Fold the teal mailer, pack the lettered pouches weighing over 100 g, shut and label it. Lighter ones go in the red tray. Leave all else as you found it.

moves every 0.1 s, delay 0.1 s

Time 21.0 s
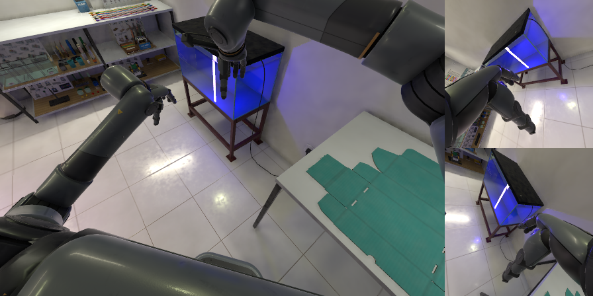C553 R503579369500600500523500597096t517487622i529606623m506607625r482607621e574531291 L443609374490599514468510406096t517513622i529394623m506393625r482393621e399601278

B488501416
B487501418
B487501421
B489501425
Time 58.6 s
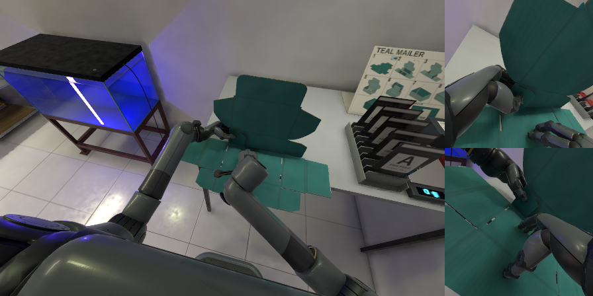C553 R518646332502600507517493598096t518491622i529606623m506607624r482607621e567625237 L510637367590534473474491404001t518454618i525437623m506436622r486435621e436623270

Lt503480490i498521492r500506498e498500498
Rt500501500 Lt503482492i498520493
R501518497 L505502499499502500500t502486494i499516495m500504499
Rm500487503 L505502499499504501500t501491497i499511497m500503500r500502499
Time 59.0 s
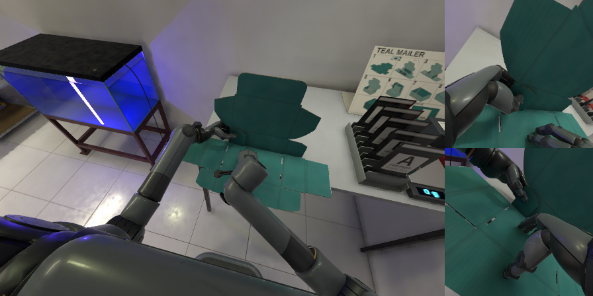C553 R518646332502600507517493598096t517491622i529606623m506607624r482607621e567625237 L511637367591533476478492403001t518454618i525437624m506436623r486437621e435623269

L504502499500505501500t500497499i500504499m500501500r500501500
L504502499500505501500t500500499i500500499m500500499r500501500
L503502499500505501500t500501499i500499499m500499499r500499500
L501501499500505501500t500499499i500501499m500501499r500501500
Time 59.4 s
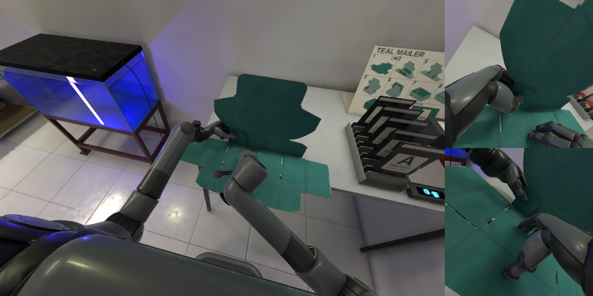C553 R518646332502600507517493598096t517491622i529606623m506607624r482607621e567625237 L510637367590533473474492404003t518455619i525436624m506436623r486436621e434623272

L499501500501504502500t500499500i500501500m500501500r500500499
Rm500487504 L498501501501504504500t500503500i500497500m500497500r500497500
L496501501502505504500t500517504i501491501m500491501r499493499
L495500502502505504500t500518504i501494501m500493501r500495500
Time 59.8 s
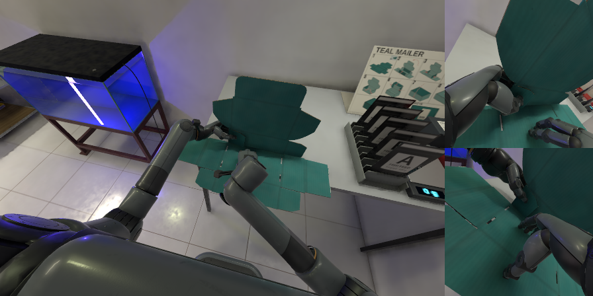C553 R518646332501600507517493598096t518491622i529606623m506607624r482607621e567625237 L510637366587536467468492406006t517457618i525434624m506434623r486434621e433622274

R501518498 L494500503502505504500t500525504i501490501m500490501r499493500
L493500503502505504500t500520502m500496501r500497500
L492500504502503505500t500515501i501490500m500494501r499494500
Rm500487502 L491500506503501506500t500502500m500498500
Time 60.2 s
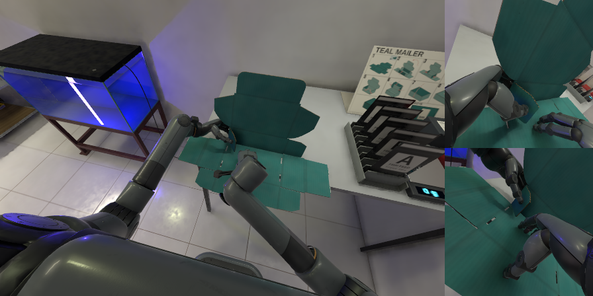C553 R518646332501600507517492598096t518491622i529606623m506607625r482607621e567625237 L507636366582543462461493408044t517482623i526421625m506423624r485426621e430620277

L489500508504500506500t499500500i501493499m500496500r499494500
L487500509504499506500t500501500i501493499m500495500r499494500
L484499511504499507500t500503500i500497500m500497500
R501518497 L484499511504499506500i500502500r500497500
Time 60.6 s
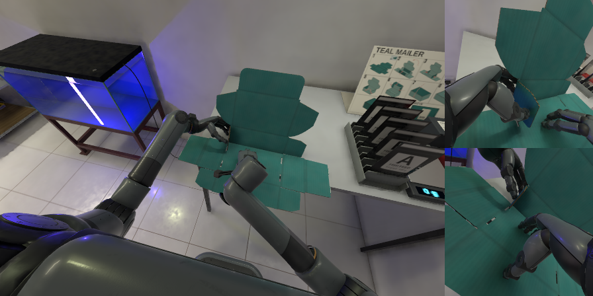C553 R518646332501600507517493598096t518491622i529606623m506607624r482607621e567625237 L502636368578552464461495408055t517487623i527412624m506418625r484420621e427618279

L489500508503499504500
Li500504500
Li500503500
Li500503500
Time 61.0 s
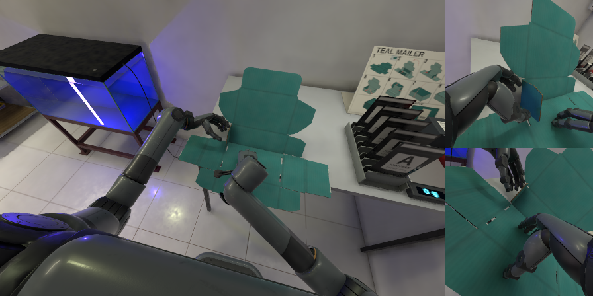C553 R518646332501600507517493598096t518491622i529606623m506607624r482607621e567625237 L497635371575558468463497407057t517489623i527414624m506417624r484417621e425617280

Rt499502501
hold
L501502502
L501503503
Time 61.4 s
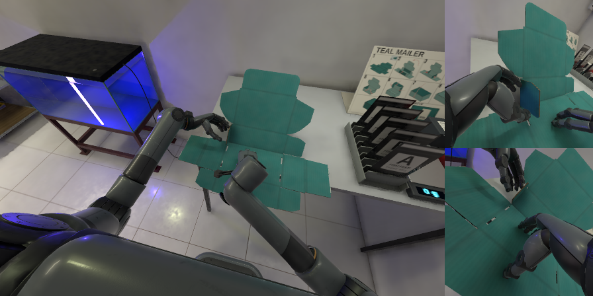C553 R518646332501600507517493598096t517492622i529606623m506607624r482607621e567625237 L498635371575558468463497407056t517489623i527417624m506417624r484417621e425617280

Rt499501499
Rt499500499
Rt500501500
Rt500501500
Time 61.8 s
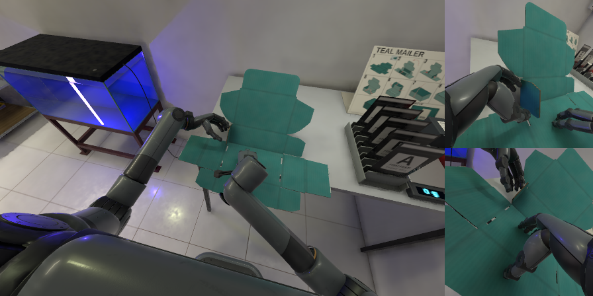C553 R518646332501600507517493598096t517491621i529606623m506607624r482607621e567625237 L498636371575558468463497407056t517489623i527417624m506417624r484417621e425617280

hold
hold
hold
hold
hold
hold
hold
hold
Rm500486503
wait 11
Rm500486504
hold
hold
Rm500486503
hold
Li500501501
hold
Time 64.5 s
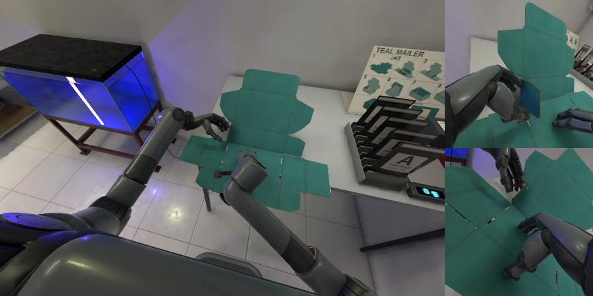C553 R518646332501600507517492598096t517491622i529606623m506607625r482607621e567625237 L498636371575558468463497407056t517489623i527417624m506417624r484417621e425617280

hold
hold
Rm500486502
hold
hold
R501518498 Li500500499
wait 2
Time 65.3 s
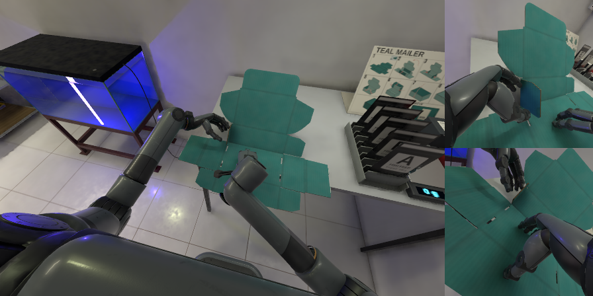C553 R518646332501600507517493598096t517491621i529606623m506607624r482607621e567625237 L498636371575558468463497407055t517489623i527418625m506417624r484417621e425617280

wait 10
Rm500486503
hold
hold
hold
hold
hold
hold
hold
Rm500485504
hold
Rt500506502i500497501m500479502r500495500 L500501502t500501500i500499500m500499500r500499500
R506509496t500504501i500498501m500482502r500497500 L486498506500501500500t500503500i500497500m500497500r500497500
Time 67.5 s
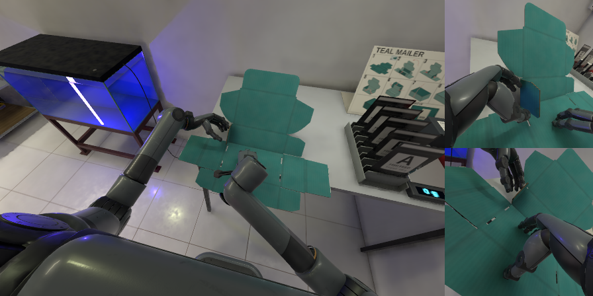C553 R518646332501600507517492598096t517491621i529606623m506607625r482607621e567625237 L498636371575558468463497407055t517489623i527418624m506417624r484417621e425617280

R513497493493500502500t500507503i500496502m500478502r500495500 L467493511501502501500t500501500i500499500m500499500r500499500
R526492490493501503500t499504501m500480501r500498500 L459487506503505505500t500505500i500495500m500495500r500495500
R537493489495501505500t499502502i500496501m500486500r500497500 L461482495506510508500t500501500i500499500m500499500r500499500
R546494489497502506500t499499500i500497500m500505499r500498500 L467481484507513510500t500506500i500495500m500495500r500495500
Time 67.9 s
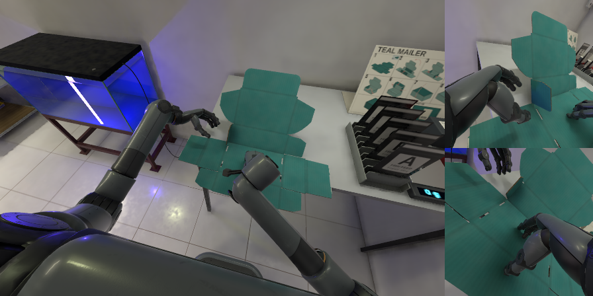C553 R523644328499600502517498599083t517496624i529602625m506588627r483602621e569624233 L487633372572561466459497409060t517491623i527415624m506415624r484415621e420614280

R551497489497502505500t500501500i500495500m500510499r500496500 L471483478507513510500t500501500i500500501m500500501r500500501
R553499489498502505500t500500499i500498499m500511498e526492474 L479488478508513510500t500506500i501495500m500495500r500495500
R554499490498502505500i500500499m500504499r500499500 L488493479508514509500t500501500i500499500m500499500r500499500
R554499490498502505500i500501500r500497500 L496497480508515508500t500506500i501494500m500494500r499494499
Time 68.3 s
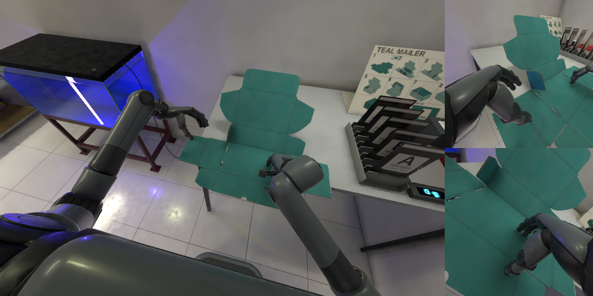C553 R547642323490600499519503598083t517497624i528597625m506595625r483598621e579623223 L473626364553576462441501419070t517497624i527410625m506410625r484410621e410610279

R554498491498502505500t500506501i500496501m500496500r500495500 L500498481509516507500t500501500i500499500m500499500r500499500
R549497493498502504500t500505500i499495500m500497500r500497500 L503499480509516506500t500505500i500495500m500495500r500495500
R542496496498502504500t500509501i500495501r500495500 L505500480509516506500t500501500i500499500m500499500r500499500
R536489506498504504500t500499500i500501500r500499500 L507500481509516506500t500504500i500496500m500496500r500496500
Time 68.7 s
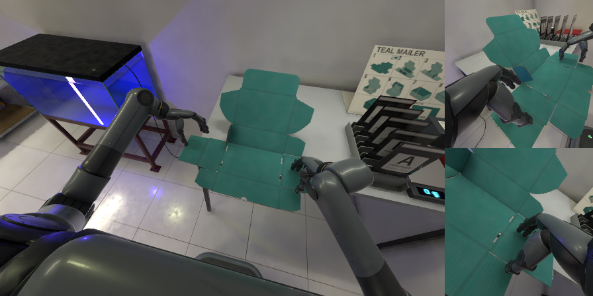C553 R568641320483599496521507597075t517501624i528593625m506593625r483594621e587619214 L472625355535586463424504435078t516501624i528406625m506406625r483406621e406608278

R532480519497505503500t500503500i500497500m500496500r500496500 L508499482509516506500t500501500i500499500m500499500r500499500
R527476531496506501500i500498499m500495500r500496500 L510499483509516507500t500503500i500497500m500496500r500496500
R523477540496506501500i500497500m500495500r500495500 L512499485510516507500t500501500i500499500m500498500r500499500
R519485544499505505500t500503500i500496500 L513500487509516506500t500503500i500497500m500496500r500497500
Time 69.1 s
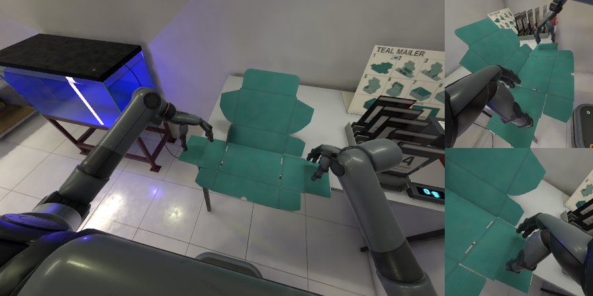C553 R580634327479598493527512596070t517504624i528591625m506589625r484590621e592616223 L475625348520593468412503453083t516503623i528404625m506404625r483404621e404606279

R516495545504503509500t500504500r500498500 L514500489509515506500t501501500i500499500m500499500r500499500
R514504546508501511500t500499500i500501500 L516500492509516505500t501504500i500496500m500497500r500496500
R513510548509500513500t500502500i500497500m500498500r500498500 L518502495509517503500t500501500i500499500m500499499r500498500
R511516548510500513500t500506500i500496500 L522507500508517501500t500504500i500496500m500496500r500496500
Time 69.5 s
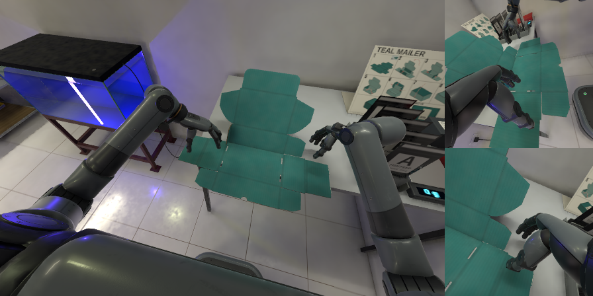C553 R587631346468595498530513595064t517507624i527588625m506587625r484587621e592613240 L481625344505598479403500476089t517506624i528401625m506401625r483401621e405605282

R510520547510500513500t500499500i500501500m500499500r500499500 L526511505508517500500t500501500i500499500m500498500r500499500
R506517533507500509500t500499500i500501500 L528515508508518500500t500504499i500496499m500495500r500495500
R502508514t500499500i500499500 L529517510508518500500t500501500i500499500m500498500r500498500
L525517510508516500500t500504499i500496499m500496500r500496500
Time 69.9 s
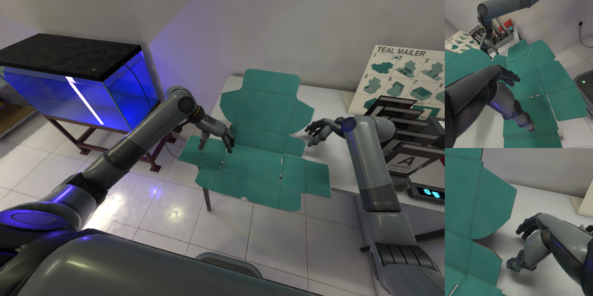C553 R590638365450586508527507596062t517508624i527587625m506585625r484585621e589610251 L493631346500600492400500506096t517510623i529397624m506396625r482396621e411604289

L519517509508514499500
R500501499 L513518509506510499500
L510518510504507499500
L508519510503505499500
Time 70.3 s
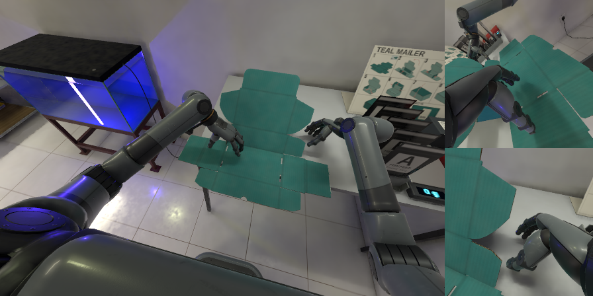C553 R591638366451587509527506596060t517508624i527585625m506585625r484585621e589611252 L500639351500600501403499524096t517513622i529395624m506393625r482393621e419604295

L506519510503504499500
L504513506503502499500
L501505502
hold
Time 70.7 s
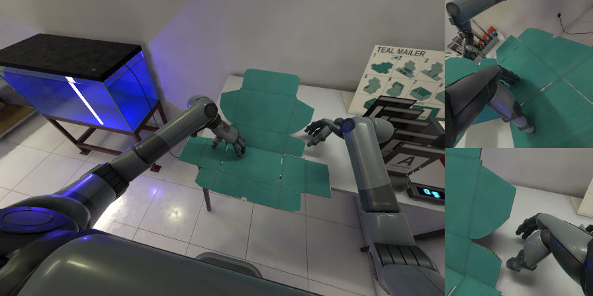C553 R591638365451587509527506596060t517508624i527585625m506585625r484585621e589611252 L503645354501600505404500529096t517513622i529395624m506393625r482393621e423604297

hold
L500500500
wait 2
R500499499 L500498498
hold
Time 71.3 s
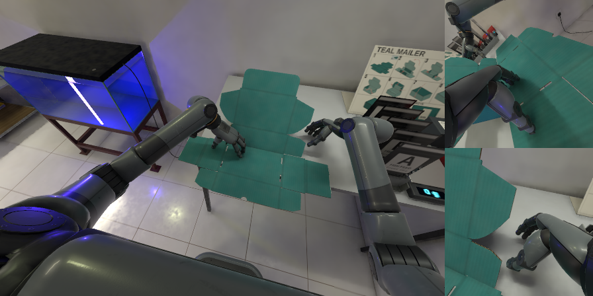C553 R591638365451587509527506596060t517508624i527585625m506585625r484585621e589611252 L503645354501600505404500528096t517513622i529395624m506393625r482393621e423605296

hold
hold
hold
L500503500
L500506500
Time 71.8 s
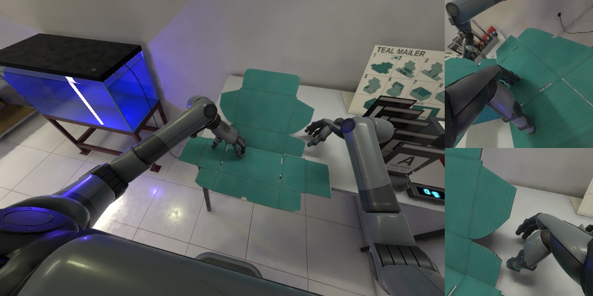C553 R591638365451587509527506596060t517508624i527585625m506585625r484585621e589611251 L503645354501600505404500528096t517513622i529395624m506393625r482393621e422605296

L500507500
L499508500
R500500501 L499510500
L500511500
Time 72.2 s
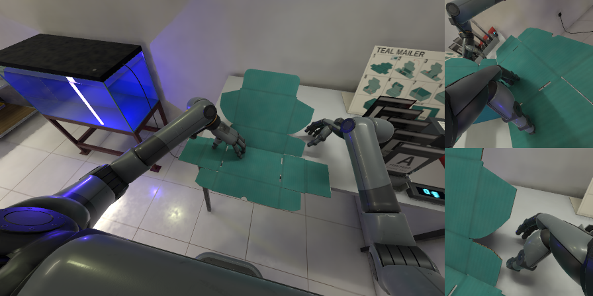C553 R591638366451587509527506596060t517508624i527585625m506585625r484585621e590611252 L503646355503600506404501529096t517513622i529395624m506393624r482393621e423605296

hold
Lm500499501
hold
hold
R490513511504500506500m500499500 L499511500
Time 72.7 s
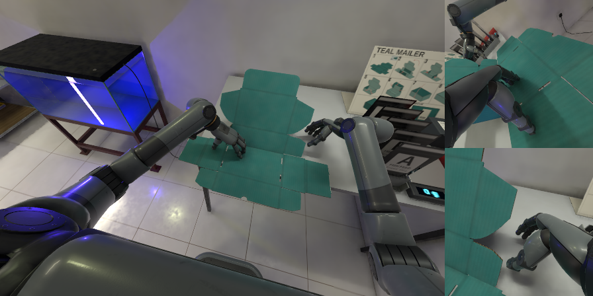C553 R591637366451587509527506596060t517508624i527585625m506585625r484585621e590611252 L503646355504600506404503529096t517514622i529395624m506394624r482393621e423605296

R481523518507501512500t500505500i500497500m500498500r500499500 L499512500t501499500
R482519511507501515500t500500499i500500499m500499500 L500513500499500504500m500498502
R488506497507500514500t500506500i500497500m500498500 L500514500t501498501
R487497478504497511500t500498500i500501500m500500499 Li500498499
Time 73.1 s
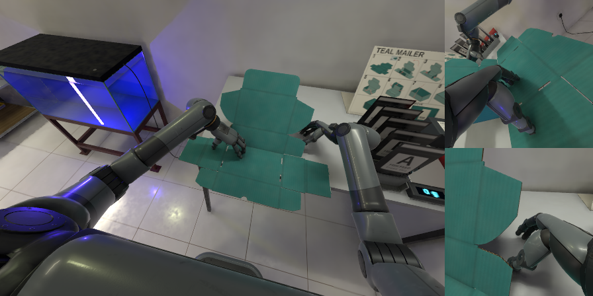C553 R585642370438577517527500596057t517511624i527584625m506584625r484584621e586613254 L503647355505600506404503529096t517514621i529394624m506393624r482393621e423606296

R483488468501493509500m500501500 Li500499500
R477482474501488509500t500496500i500501500m500501500
R472485486501485510500m500499501r500499500
R472491498500484510500i500499500m500499500 Lm500497501
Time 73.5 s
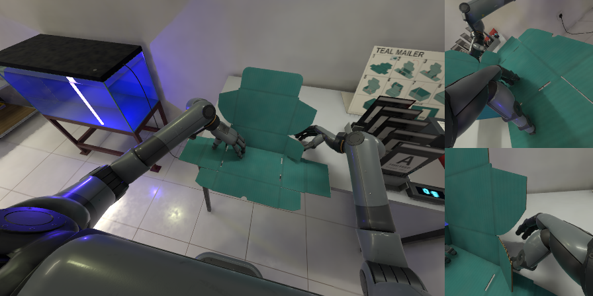C553 R575636359427567512515499599057t516510624i527584625m506584625r484584621e584617244 L503646355505600506404503529096t517513622i529394623m506394624r482393621e423606297

R475495504499486510500t501501500i500497500m500497500r500497500
R483498504499491509500t501503500i500498500m500499500 Lt501497501
R488500501498496506500t502516498i499493499m500496499r500495500
R492502499497500504500t503530494i499485498m500492498 Lt500497501m500496501
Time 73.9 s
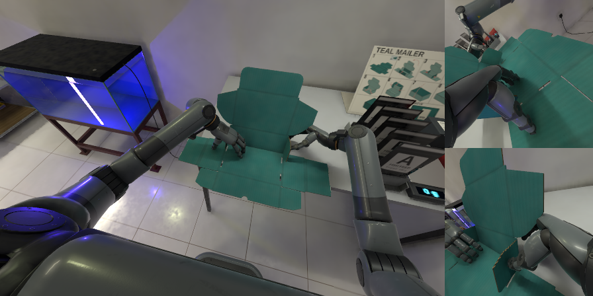C553 R566633358418557499499500600055t516511624i527582625m506582625r484582621e584615249 L503646355505600506404503529096t518513622i529394623m506394624r482393621e423605296

R493503498497501504500t503534492i499482497m500489498r500495500
R489508493497504506500i499485497m500489498
R485511487497508508500t499486504i500505502m500501502 Lt499497500
R485512487497510509500t499485505i500504502m500504502r501494500
